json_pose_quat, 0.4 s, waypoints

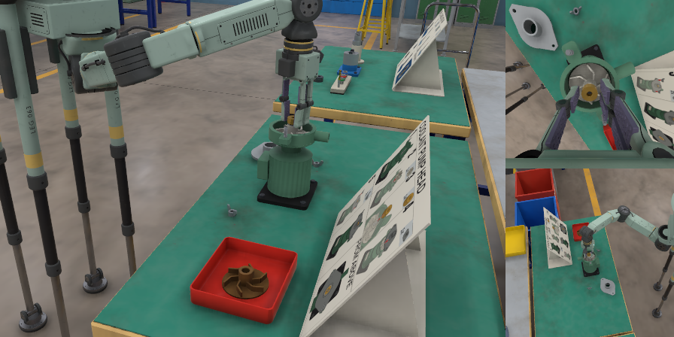R 751 161 204, 0 0 -100, 100 -8 0, 35. Base. Camera 1318 -735 585, -54 71 -44, 79 62 3
{"arm": {"position": [0.751, 0.161, 0.204], "rotation": [0.001, -0.736, -0.676, 0.000], "gripper": 0.035}, "base": [0.000, 0.000, 0.000]}

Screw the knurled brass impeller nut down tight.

{"arm": {"position": [0.751, 0.161, 0.205], "rotation": [0.000, -0.361, -0.932, 0.000]}}
